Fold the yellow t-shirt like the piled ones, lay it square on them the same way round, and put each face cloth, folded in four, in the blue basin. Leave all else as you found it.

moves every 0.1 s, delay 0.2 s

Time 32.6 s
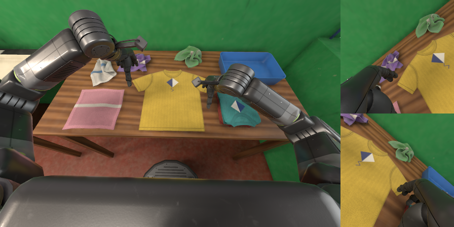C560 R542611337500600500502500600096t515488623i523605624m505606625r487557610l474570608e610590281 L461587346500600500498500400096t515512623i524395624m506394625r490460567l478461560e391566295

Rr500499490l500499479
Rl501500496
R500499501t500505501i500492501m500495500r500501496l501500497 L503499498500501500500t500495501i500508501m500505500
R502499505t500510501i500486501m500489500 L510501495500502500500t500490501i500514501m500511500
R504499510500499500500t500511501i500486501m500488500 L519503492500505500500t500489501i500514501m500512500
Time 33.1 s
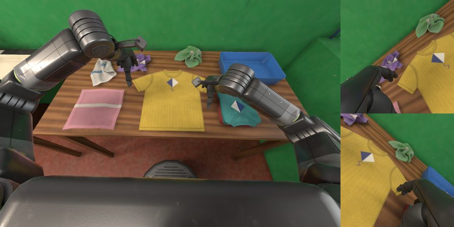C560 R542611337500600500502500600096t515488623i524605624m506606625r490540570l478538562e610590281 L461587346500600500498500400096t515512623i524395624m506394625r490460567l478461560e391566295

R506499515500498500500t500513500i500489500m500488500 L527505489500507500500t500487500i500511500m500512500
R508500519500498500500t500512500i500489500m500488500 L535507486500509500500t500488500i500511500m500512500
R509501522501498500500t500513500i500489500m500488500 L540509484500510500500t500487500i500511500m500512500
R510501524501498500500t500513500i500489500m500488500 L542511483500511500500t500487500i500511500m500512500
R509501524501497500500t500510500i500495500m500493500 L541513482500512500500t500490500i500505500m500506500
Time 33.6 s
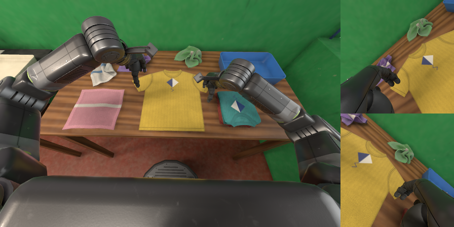C560 R545611344500600499499501600065t515506624i524584626m506588625r490540566l479539559e610589282 L473590342500600499487499401065t515494624i524416626m506412625r490460567l478461560e399569301

R509502525500497500500t500503500i500496500m500495500 L541514481500512500500t500497500i500504500m500505500
R509503524500497500500t500502500m500496500 L541515482501512500500t500498500m500504500e525508511
R509503524t500504499i500496499m500497499 L540516482501511499500t500496499i500505499m500504499r500500499
R508503523501498500500t499500500i500500499m500498500 L539517482500511499500t499500500i500500499m501501500
R508504523501497500500t500504500i500498500m500498500 L537518482500511500500t500496500i500502500m500502500
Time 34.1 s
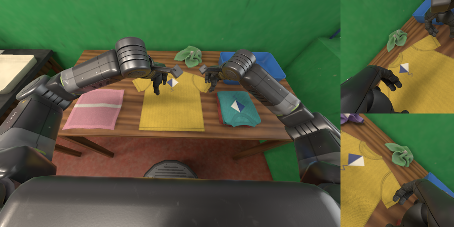C560 R550613356500600499495501600045t515516624i524576626m506577625r490540566l479539559e609588284 L494597333499600500468500405045t515484624i524424626m506423625r490460567l478461560e412574306

R508504523t500499500i500502500m500500501 L536519482500512500500t500501500i500498500m500500501
R508505523501498500500 L535519482500511500500
R508506523501497500500t500499500m500501500 L535520482500511499500t500501500
R508508522500496500500 L534521482500510499500
R508510522500496500500 L534524482500510499500e524512500
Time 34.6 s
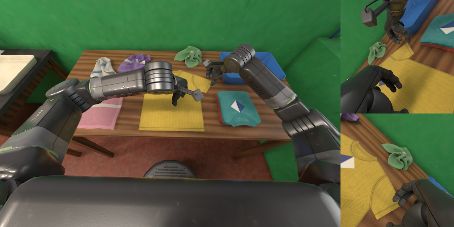C560 R554616369500600500491500600043t515518624i524576625m506576626r490540566l479539559e606587287 L513607325499600500450499413042t515482624i524425625m506424626r490460566l478461560e425580309

R508514522501496500500 L533526482500510500500e524511500
R508517522501496500500 L531527482500510500500
R507518521500497500500 L529528482500509500500
R507517519500497500500 L526527484500508499500
R505515516501497500500 L522524486500507499500
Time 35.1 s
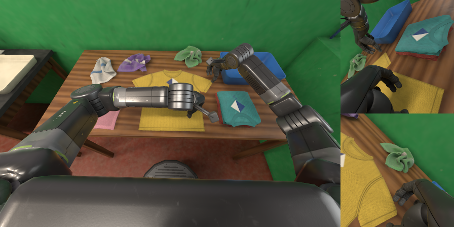C560 R558623380500600500484500599043t515518624i524576625m506576625r490540566l479539559e602587290 L529620316499600500436499423043t515482624i524425625m506424626r490460566l478461560e437587308

R505511512 L516518489501506499500
R502506508501499500500 L510511492
R501502503 L504505496500502500500
hold
L499499499
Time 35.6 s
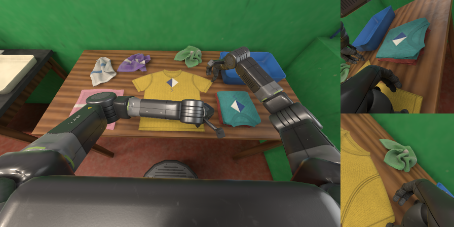C560 R560629387499600500480500598043t515518624i524576625m506576625r490540566l479539559e598588292 L538629311500600500429500430043t515482624i524425625m506424626r490460566l478461560e443591306

R499499499
hold
hold
R499498499 L499498499
R498497499 L498498499
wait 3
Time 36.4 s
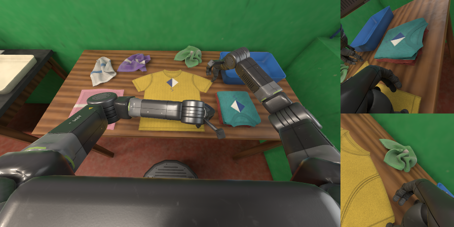C560 R560629387499600500480500598043t515518624i524576625m506576625r490540566l479539559e599588292 L538629311499600500428499430043t515482624i524425625m506424626r490460566l478461560e442591306

R499501498 L499500499
R499503498 L499503499
R498507498 L498507500
R498509498 L498510500
R497512498 L497512501
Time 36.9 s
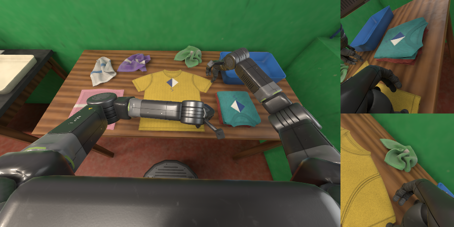C560 R560631387499600500480500598043t515518624i524576625m506576625r490540566l479539559e598589292 L538631311499600500428499430043t515482624i524425625m506424626r490460566l478461560e442592306

R498512498 L498512501
R498512498e499502499 L498512501
R498510498 L498511500
R498508498 L498509500
R498506498 L498506500
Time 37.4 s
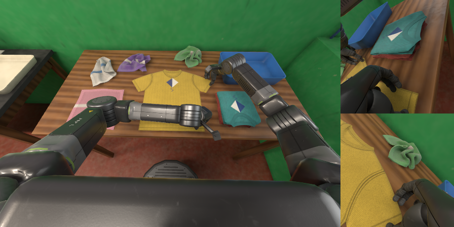C560 R559637386500600500480500598043t515518624i524576625m506576625r490540566l479539559e598591291 L537637312499600500428499430043t515482624i524425625m506424626r490460566l478461560e441595304

hold
hold
hold
R499502499 L499501499m500500499e500498502
R499503499 L499503499
hold
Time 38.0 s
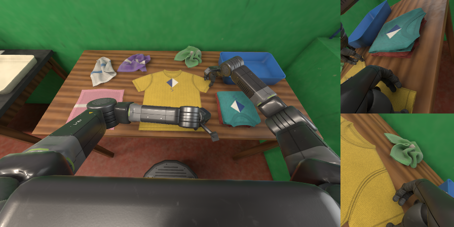C560 R559639386499600500480500598043t515518624i524576625m506576625r490540566l479539559e597591291 L537639312500600500428500430043t515482624i524425625m506424626r490460566l478461560e440595304

Rt501500501 Lm501500500
Rm501500500 Lt500501501
hold
Lm500500501
R499504499 L499503500
R499506499t502499500 L499504500
L499505500
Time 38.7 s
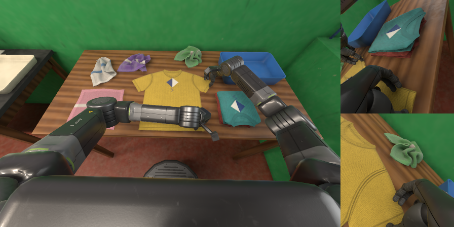C560 R559639387499600500480500598043t514518625i524576625m507576625r490540566l479539559e597591292 L537639312499600500428499430042t515482625i524425625m507425625r490460566l478461560e441595304

Lm500499501
hold
Rm499500500 Lm500498501
hold
Rt503500500
R500504498 L498503499
R500501498 L498501499t501500499m500497500
Ri500500501
R499501499 L499500500
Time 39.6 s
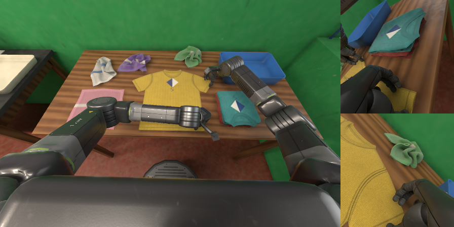C560 R559639386500600500480500598043t515518624i524576625m506576625r490540566l479539559e597591292 L537639312499600500428499430042t515482625i524425625m506425625r490460566l478461560e441595304

Lt501501500
hold
Lm500499501
Rt500504500i500494499m500495500 L499500499t500496501i500504501m500504501
hold
Rt499504500i500494500m500495500 Li500504500m500505500
Rt499504500i500496500m500495500 Lt500495500i500506500m500506500
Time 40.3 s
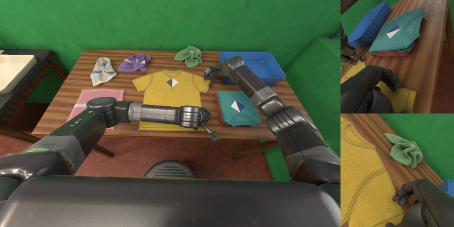C560 R559639386499600500480500598040t516519624i524573625m506573625r490540566l479539559e597591291 L537639312499600500428500430041t515481624i524426626m506425626r490460566l478461560e441595304

Rt500504500i500496500m500495500 Lt500494500i500506500m500506500
Rt500504500i500495500m500495500 Li500505500m500506500
Rt500505500i500495500m500495500 Lt500494500i500506500m500506500
Rt500505500i500495500m500495500 Lt500494500i500506500m500506500
Rt500505500i500495500m500495500 Lt500493500i500506500m500506500
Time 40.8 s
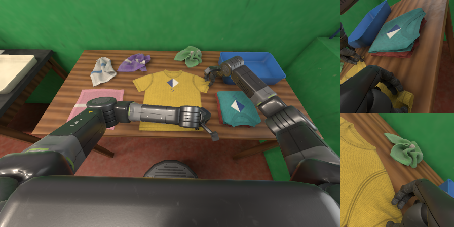C560 R559639386499600500480500598029t515522624i524566625m506566625r490540566l479539559e598591291 L537639312499600500428499430028t515476625i524434626m506433626r490460566l478461560e441595304

Rt500506500i500495500m500495500 Lt500493499i500507499m500506499
Rt500506500i500495500m500495500 Lt500492499i500506499m500506499
Rt500506500i500495500m500495500 Li500506500m500506500
Rt500506500i500495500m500495500 Lt500495500i500504500m500505500
Rt500507500i500494500m500495500 Lt500495500i500505500m500505500
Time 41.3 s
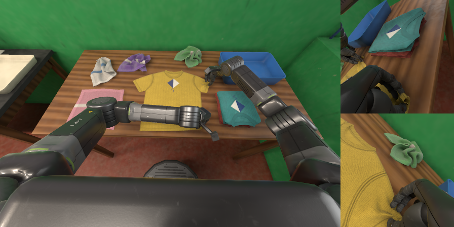C560 R559639386499600500480500598016t515527625i524558626m506558625r490540566l479539559e598591291 L537639312499600500428499430010t515468625i524444625m506442625r490460566l478461560e441595304

Rt500507500i500494500m500495500 Lt500495500i500506500m500506500
Rt500507500i500494500m500495500 Lt501494500
Rt500508500i500494499m500495500 Lt501493500i499505499m500506500
Rt500508499m500495499 Lt501492499m500506499
Rt501510497i499495498m500496498 Lt501489496i498505498m499506497
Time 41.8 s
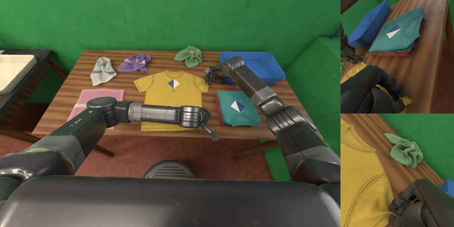C560 R559639386499600500480500598002t515534625i524551626m506551626r490540566l479539559e598591291 L537639312499600500428499430000t514464625i524450626m507448626r490460566l478461560e441595304

Rt502525491i496490496m499489494r500500498l500501498 Lt503475490i496512495m498512493r500499498l501500498
Rt504536483i494484492m498484490r500500497l501500497 Lt505463482i494518492m497518489r500500497
Rt505540480i493482491m498482489l501500497 Lt506461480i494519491m498519488r500500497l501499497
Rr500500497l501500497 Lr500500497
Rr500500497 Li494518491r500500497l501500498
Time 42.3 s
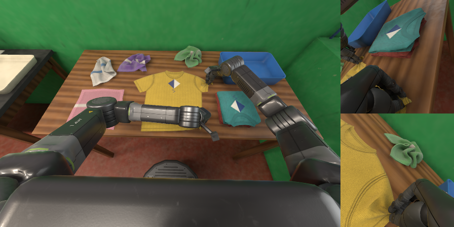C560 R559639386499600500480500598000t515537625i523547625m506549626r490540564l479539557e598591291 L537639312499600500428499430000t514462625i524451625m505450626r490460564l479461558e441595304

Rl500500498 Lr500500497l500500498
Rr500500497l500500498 Lr500500497l500500498
Rl500501498 Ll500500498
Rr500501497l500501498 Lr500499497l500499498
Rl500501498 Ll500499498
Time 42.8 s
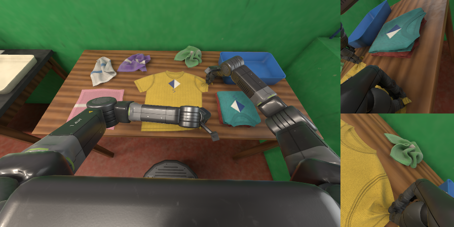C560 R559639386499600500480499598000t515538625i524547625m506549626r490540560l479540553e598591291 L537639312499600500428499430000t514462625i524451625m507450626r490460559l479460554e441595304

Rr500501498 Ll500499498
Rr500501498l500501499 Lr500499499
Ll500499499
R499500499r500501499l500501499 Lr499499499
R498495499r500502499 L499497499500500499500r499499499
R497489499 L499493499r499499499
R495479500 L498488499r500499499
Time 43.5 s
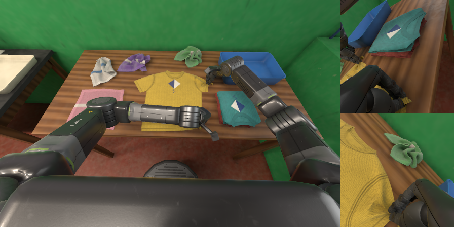C560 R559638386499600500480500598000t515538625i524547625m506549626r490542556l478542551e598591291 L537638312500600500428500430000t514462625i524451625m507450626r490458556l478458551e440595304

R494470500 L498483499500500499500
R493464499 L498479499500500498500r500499500
R493463498 L498477499
R493461499 L498475499500500498500
R494461500 L499474499
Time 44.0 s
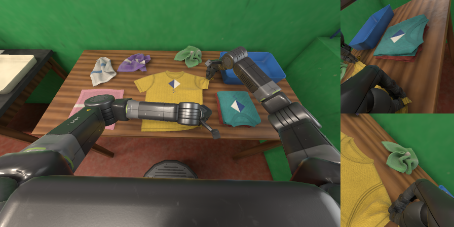C560 R557625386499600500480499598000t515538625i524547625m506549626r490543556l478542551e598587293 L537631312502600500428501430000t514462625i524451625m507450626r490457556l478458551e440592305

R494461500 L499474499500500498500e501487507
R494462499 L499474499
R494461499e500481509 L499473499500500498500
R495464499 L499474499500500498500
R497476499 L499483499500500498500
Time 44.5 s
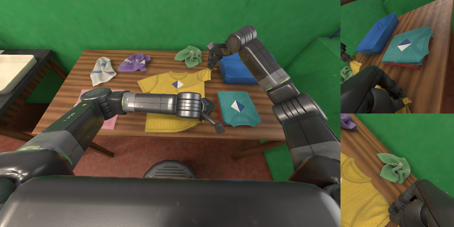C560 R554606386499600500480499598000t515538625i524547625m506549626r490543556l478542551e598579297 L537618312505600500429503430000t514462625i524451625m507450626r490457556l478458551e440586308

hold
hold
hold
hold
hold
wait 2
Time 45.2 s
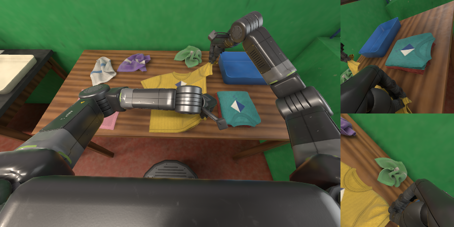C560 R554601386499600500480500598000t515538625i524547625m506549626r490543556l478542551e598576298 L537614312506600500429504430000t514462625i524451625m507450626r490457556l478458551e440585309

R498496499 L499497499
R497484499500500501500 L501488499500500498500
R496470499 L502477499500500497500
R495462499500500501500 L504470499500500496500
R495461499500500501500 L505469498500500496500
R495461499500500501500 L507468499500500496500
R496461499500500501500 L508467499500500496500
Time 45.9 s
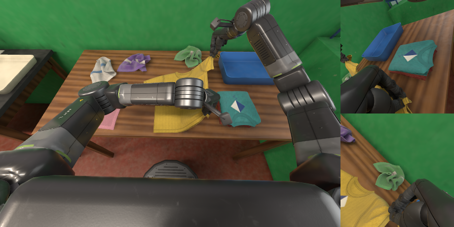C560 R552588386498600500480499598000t515538625i524547625m506549626r490543556l478542551e597571301 L539604312511599500429508430000t514462625i524451625m507450626r490457556l478458551e441582311

R496461499500500501500 L508467499500500496500
R496460499500500501500 L508466498500500496500e510482506
R496460499500500502500 L507466499500500497500
R497460499 L507465499500500496500
R498461499500500501500 L506466499500500496500
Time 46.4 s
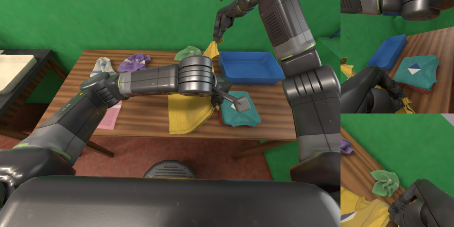C560 R550569386495600500480499598000t515539625i524547625m506549626r490543556l478542551e594561305 L543588312517599500430512430000t514462625i524451625m507450626r490457556l478458551e446574313

R499461499500500501500 L506465499500500495500
R499461499500500502500 L505465499500500495500
R500461499 L504465499500500495500
R500461499501500502500 L504464498500500495500
R500461499 L505463498500500495500e507480503
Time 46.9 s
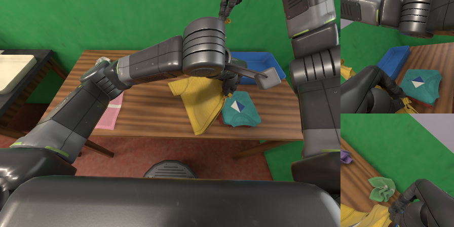C560 R550551386493600500480499598000t515539625i524547625m506549626r490543556l478542551e589550308 L547571312525597499431517430000t514462625i524451625m507450626r490457556l478458551e451567315

R501460498500500502500 L504463499500500495500e501471504
R502461498500500502500 L504463499500500495500e498469504
R501460499 L503462499500500495500e500469502
R502461499501500501500 L504462498500500495500e498467501
R503461499500500502500 L504461498501500494500e498470500
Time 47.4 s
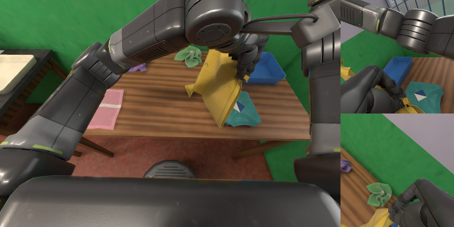C560 R551534386490599500480498598000t515539625i524547625m506549626r490543556l478542551e586539309 L549555312532595499432522430000t514462625i524451625m507450626r490457556l478458551e452556316

R504462498500501502500 L503462499500500495500e500474499
R503463499 L503464499500500495500e497472498
R503467499501500501500 L502467499500500496500e497471497
R502474499501500501500 L501474499500500496500
R501481498 L500481499500500497500
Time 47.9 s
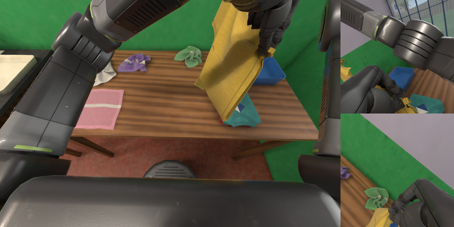C560 R553514386487599500480497598000t515539625i524547625m506549626r490543556l478542551e576519306 L552536312540592500434528430000t514462625i524451625m507450626r490457556l478458551e451538316

R500489499 L500489499
hold
hold
R499499498
R499499498
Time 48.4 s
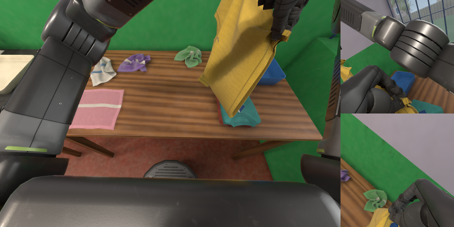C560 R554509386486599501480497598000t515539625i524547625m506549626r490543556l478542551e573513304 L553531312542591499435530430000t514462625i524451625m507450626r490457556l478458551e452536315

hold
hold
hold
R498498498 L498499498
hold
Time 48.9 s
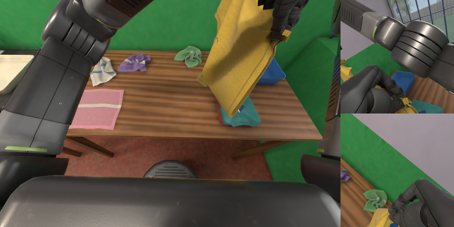C560 R554510386486599501481497598000t515539625i524547625m506549626r490543556l478542551e573513305 L553531312542591500435530430000t514462625i524451625m507450626r490457556l478458551e452536315

hold
hold
R498499498
hold
hold
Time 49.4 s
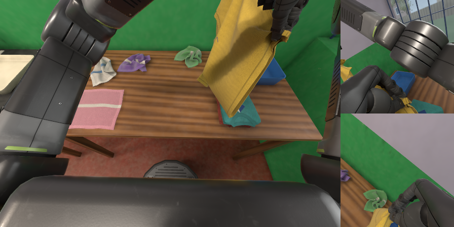C560 R554509386486599501480497598000t515539625i524547625m506549626r490543556l478542551e573513305 L553531312542591500435530430000t514462625i524451625m507450626r490457556l478458551e452536315

hold
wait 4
R500499498 L500499499
R505502498 L505503498500500499500
R512506498 L512507498500500498500e505498499
R518512498 L518512498500500497500e503495498
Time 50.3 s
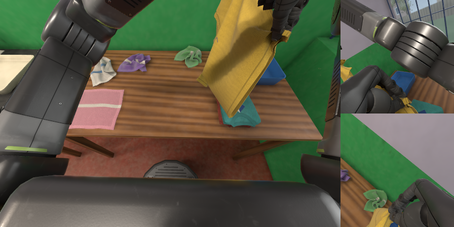C560 R555510386486599501480497598000t515539625i524547625m506549626r490543556l478542551e574514305 L554531312542591500435530430000t514462625i524451625m507450626r490457556l478458551e452536316

R520516498 L519515499500500497500e501492498
R513518498 L512518498
R501520499 L501520499500500500500e493503501
R485518499 L486519499500500502500
R473518499 L474518499500500504500
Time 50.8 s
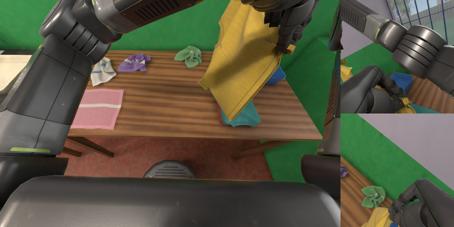C560 R561518386486599501481497598000t515539625i524547625m506549626r490543556l478542551e582524306 L560539312545589499436532430000t514462625i524451625m507450626r490457556l478458551e451535315

R465518499e499516506 L466518499500500505500
R463518499e496515506 L464518499500500505500
R466519499500500501500 L467519499500500505500
R470521499500500502500 L470521499500500506500
R472521500 L473521500500500506500
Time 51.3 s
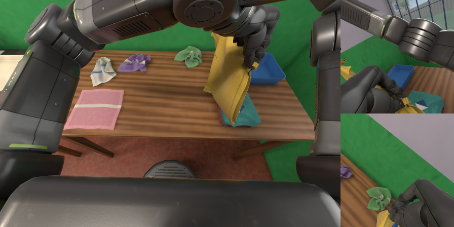C560 R547528386486599501481497598000t515539625i524547625m506549626r490543556l478542551e583533309 L546549312538592500434527430000t514462625i524451625m507450626r490457556l478458551e440539316

R473521500500500502500 L474521500500500506500
R472521499 L474522499500500505500e479517499
R473522499500500502500 L473523499500500505500
R474522499 L474523499500500505500
R474523499500500502500 L475522499500500506500
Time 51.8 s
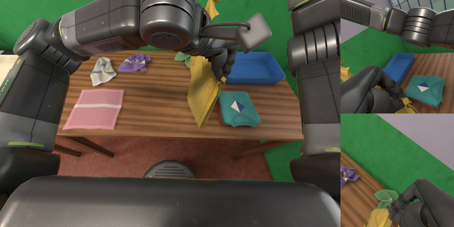C560 R535538386484599501481496598000t515539625i524547625m506549626r490543556l478542551e580540311 L534559312531595500432522430000t514462625i524451625m507450626r490457556l478458551e431543315

R474523499 L475523499500500506500
R475524499500500502500 L475523499500500506500
R475524499 L475524499500500506500
R476522499 L477522499500500505500
R484513499500500501500 L485514499
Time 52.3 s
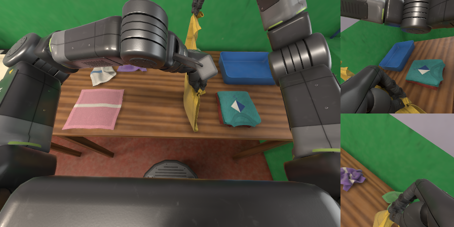C560 R521551386481598500481496598000t515539625i524547625m506549626r490543556l478542551e576551313 L520572312520598500430514430000t514462625i524451625m507450626r490457556l478458551e419551313

L494505499
hold
hold
R501499499
hold
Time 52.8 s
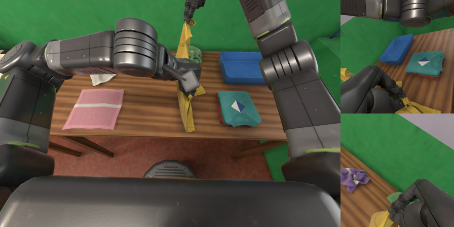C560 R517555386480598500481496598000t515539625i524547625m506549626r490543556l478542551e574553313 L516576312518598500430513430000t514462625i524451625m507450626r490457556l478458551e415553311

hold
R501499500 L501499499
R502499500
hold
hold
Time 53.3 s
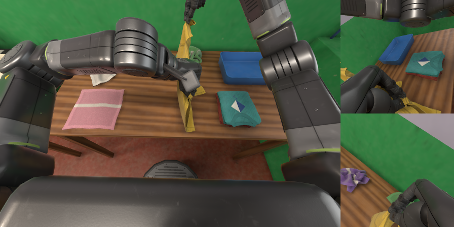C560 R517555386480598500481496598000t515539625i524547625m506549626r490543556l478542551e575553313 L516576312518598500430513430000t514462625i524451625m507450626r490457556l478458551e416553311

hold
hold
hold
hold
hold
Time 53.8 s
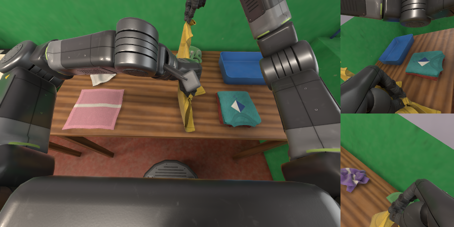C560 R518555386480598500481496598000t515539625i524547625m506549626r490543556l478542551e575553313 L516576312518598500430513430000t514462625i524451625m507450626r490457556l478458551e416553311

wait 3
R490508499 L491508499500500502500
R480518499500500501500 L481517499500500504500
R474524499 L474523499500500505500
R474523499500500502500 L473523500501500504500
R474522499e490512500 L475523499500500503500
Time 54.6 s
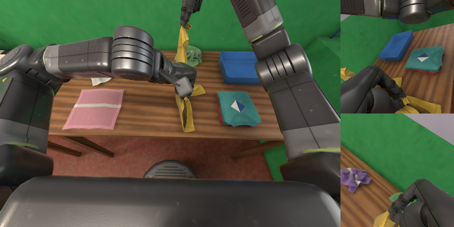C560 R511561386479598500481496598000t515539625i524547625m506549626r490543556l478542551e572557313 L510582312514599500430510430000t514462625i524451625m507450626r490457556l478458551e410556309

R475524499501500503500e490512501 L475523499500500503500
R475523499 L475523499500500503500
R475523499500500503500 L475523499500500503500
R475522500 L475523500500500503500
R475523500500500503500 L476523500500500503500e476506480
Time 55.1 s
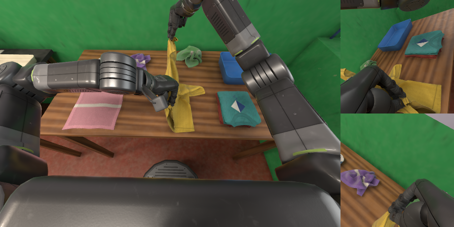C560 R499573386475597500481495598000t515539625i524547625m506549626r490543556l478542551e566563313 L498594312509600500429506430000t514462625i524451625m507450626r490457556l478458551e398562301

R476523499 L475523500500500504500
R476523499501500503500 L476523499
R476522499 L476523499500500503500
R476522499500500502500 L476522499500500503500
R477520499500500502500 L478520499500500503500
